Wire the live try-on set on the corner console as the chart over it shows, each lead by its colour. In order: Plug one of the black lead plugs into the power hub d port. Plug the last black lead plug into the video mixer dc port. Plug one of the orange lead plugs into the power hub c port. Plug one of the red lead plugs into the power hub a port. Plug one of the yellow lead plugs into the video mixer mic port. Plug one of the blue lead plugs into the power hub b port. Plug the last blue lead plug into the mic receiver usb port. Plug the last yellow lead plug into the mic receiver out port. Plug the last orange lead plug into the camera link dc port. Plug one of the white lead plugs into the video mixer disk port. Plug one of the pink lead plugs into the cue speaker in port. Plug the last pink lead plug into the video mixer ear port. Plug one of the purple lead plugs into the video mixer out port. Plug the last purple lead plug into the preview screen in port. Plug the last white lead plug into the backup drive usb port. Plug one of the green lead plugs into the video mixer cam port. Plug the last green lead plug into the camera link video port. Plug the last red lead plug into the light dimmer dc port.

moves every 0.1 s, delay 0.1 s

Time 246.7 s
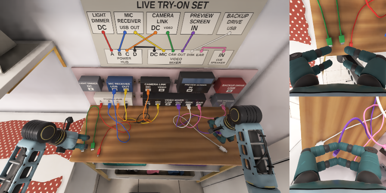C549 R586645318505598518464485592000t519496611i519507611m481505604r481494604e583618236 L425649306516597516599484496024t519521610i519480609m481480609r481520609e405611223 E500549

R459478507504464493500e509496513
R461477510505464492500e508496515
R462476513507464491500
R465474517508464491500
R468473523506465491500
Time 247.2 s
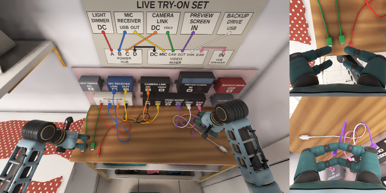C549 R570636322505596527422486561000t519496611i519507611m481505604r481494604e587616241 L425649306516597516599484496024t519521610i519480609m481480609r481520609e405611223 E500549

R473473530502466491500
R480475538496468492500
R486477543489470494500e497474567
R492482542480476497500e496463572
R496485537475483499500e497454570
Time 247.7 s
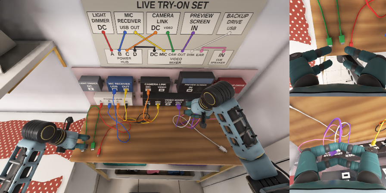C549 R559626335502596529402497518000t519496611i519507611m481505604r481494604e589610260 L425649306516597516599484496024t519521610i519480609m481480609r481520609e405611223 E500549

R500489528479491500500e499459552
R502493519e500471531
R502496510e501485514
hold
hold
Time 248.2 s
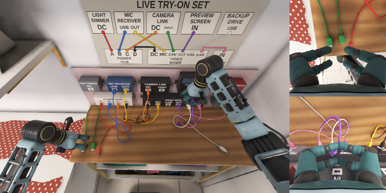C549 R559622346501600504400501503000t519496611i519507611m481505604r481494604e589596279 L425649305516597516599484496024t519521610i519480609m481480609r481520609e405611222 E500549

R500500500501500500500
hold
hold
hold
hold
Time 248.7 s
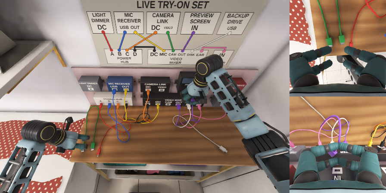C549 R558622346501600505400501503000t519496611i519507611m481505604r481494604e589595280 L425649305516597516599484496024t519521610i519480609m481480609r481520609e405611222 E500549

R499505488e510500493
R498513476501500500500e522500484
R498526462505500500500e538499469
R497536451508500500500e543500457
R496543445505499501500
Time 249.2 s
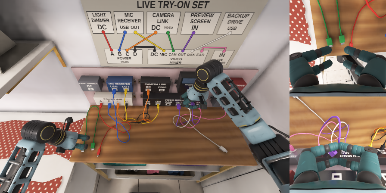C549 R558626341501600507400501503000t519496611i519507611m481505604r481494604e595596275 L425649305516597516599484496024t519521610i519480609m481480609r481520609e405611222 E500549

R495546443498499501500
R495550447493500501500
R496554453491500501500
R497558460492500501500
R498559467
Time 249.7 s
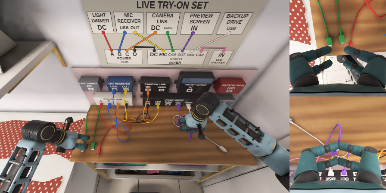C549 R556646320501600507400501503000t519496611i519507611m481505604r481494604e605598259 L425649306516597516599484496024t519521610i519480609m481480609r481520609e405611223 E500549

R499553476
R499545484
R499533491500500500500
R499523495
hold
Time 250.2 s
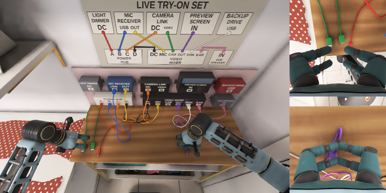C549 R555667310500600502400500503000t519496611i519507611m481505604r481494604e604602252 L425649306516597516599484496024t519521610i519480609m481480609r481520609e405611223 E500549

hold
R501501499
hold
hold
R500500499
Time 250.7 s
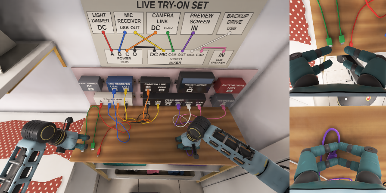C549 R555670310500600502400500503000t519496611i519507611m481505604r481495604e604603251 L425649306516597516599484496024t519521610i519480609m481480609r481520609e405611223 E500549

Rt500510491i500484486m500496497r500505497
Rt500499495i500496493m500504501r500496501
Rt500486498i500511498m500514504r500486504
Rt500482499i500517499m500517505r500482505
Rt500483501i500518501r500482505
Rt500491500i500511500r500484504
Rt500497500i500504500r500486505
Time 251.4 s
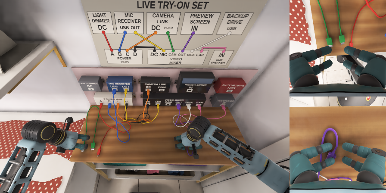C549 R555669310500600502400500503025t519479609i519520609m481520609r481483606e604603251 L425649306516597516599484496024t519521610i519480609m481480609r481520609e405611223 E500549

Rm500502500r500488505
Rr500489505
hold
Rr500490506
hold
Rr500489506
R501504499r500489506
R502506499
R502507499r500490507
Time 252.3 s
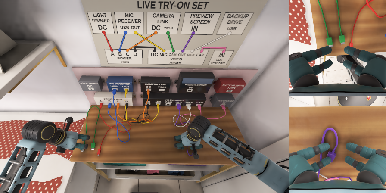C549 R555669310501600503400501503032t519476609i519524609m481524609r481477607e604603252 L425649306516597516599484496024t519521610i519480609m481480609r481520609e406611223 E500549

R502508499r500489507
R502509499
R502510499r500489508
hold
R501509499r500488509
Rr500488510
Rr500487510
Rr500487511
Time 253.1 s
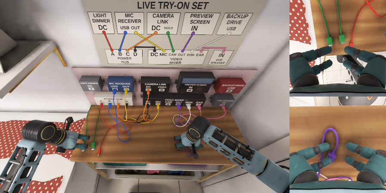C549 R555669311502600504400502503032t519476609i519524609m481524609r481477607e604603252 L425649306516597517599484496024t519521610i519480609m481480609r481520609e406611224 E500549

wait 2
R501508499r500486512
hold
R502507499r500487511
R502504499
R502500499498504502500
R505495500498522502500
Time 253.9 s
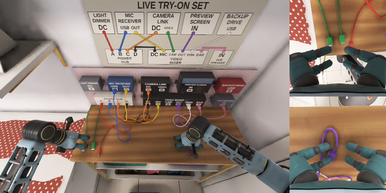C549 R555669311502600504400502503032t519476609i519524609m481524609r481477609e604603252 L426649306516597517599484496024t519521610i519480609m481480609r481520609e406611224 E500549

R509491500499541502500
R508492500499539502500
R505495499500524501500r500502498
Rr500509493
Rr500510492
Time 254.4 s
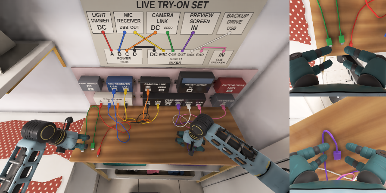C549 R557666310501600502409500541032t519476609i519524609m481524609r481466617e603604249 L425648306516597516599484496024t519521610i519480609m481480609r481520609e405611223 E500549

hold
hold
hold
Rr500501499
hold
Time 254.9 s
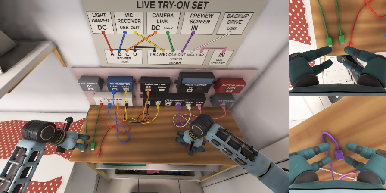C549 R557666310501600502409500542032t519476609i519524609m481524609r481476610e603604249 L425649306516597516599484496024t519521610i519480609m481480609r481520609e405611223 E500549

hold
hold
hold
hold
hold
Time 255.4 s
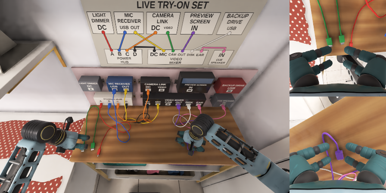C549 R557666310501600502409500542032t519476609i519524609m481524609r481476609e603604249 L425649306516597516599484496024t519521610i519480609m481480609r481520609e405611223 E500549

R500500500500495500500t500501499i500498499m500498499r500501499
R500501501500489500500t500505498i500493497m500493497r500507497
R500502501500484500500t500502499i500497499m500497499r500503499
R499503501500483501500t500505498i500492496m500492496r500508497
R499506501500488501500t500500502i500501502m500501502r500499502
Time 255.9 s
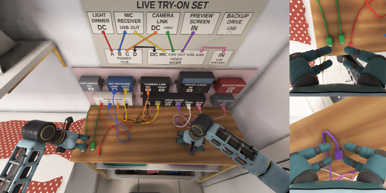C549 R557666311501600502406500533025t519479608i519520608m481520608r481480607e604603250 L425649306516597516599484496024t519521610i519480609m481480609r481520609e405611223 E500549

R500509500t500500502i500502502m500502502
R500512499500498500500
R500512499t500499500
R500508499
R500504499
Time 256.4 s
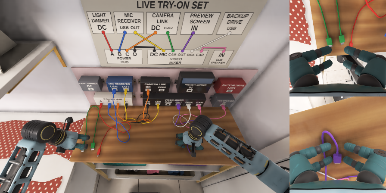C549 R557670311500600502403500523025t519479609i519520609m481521609r481480609e603604250 L425649306516597516599484496024t519521610i519480609m481480609r481520609e405611223 E500549

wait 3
Ri500501500
Rt500505500i500495500m500495500r500505500
hold
Rm500495500r500505500
Rt500505501i500495501m500495500r500505500
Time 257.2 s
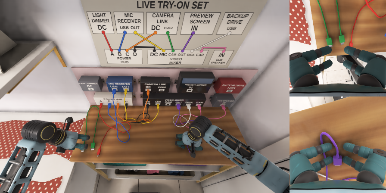C549 R557671311500600502403500523019t519482609i519518609m481518609r481482609e603604250 L425649306516597516599484496024t519521610i519480609m481480609r481520609e405611223 E500549

Ri500495501m500500499r500499500
Rt500505500i500495500m500500499r500499499
Rt500505500i500495500r500499499
Rt500505500i500495500
Rt500505500i500495500
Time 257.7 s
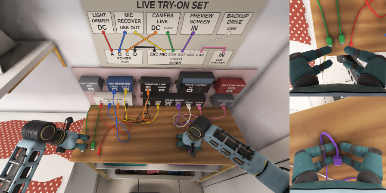C549 R557671311500600502403500523006t519489609i519511609m481517609r481482609e603604250 L425649306516597516599484496024t519521610i519480609m481480609r481520609e405611223 E500549

Rt500505500i500495500
Rt500505500i500495500
Rt500505500i500495500
Rt500505500i500495500
Rt500503497i500496497m500496498r500504498
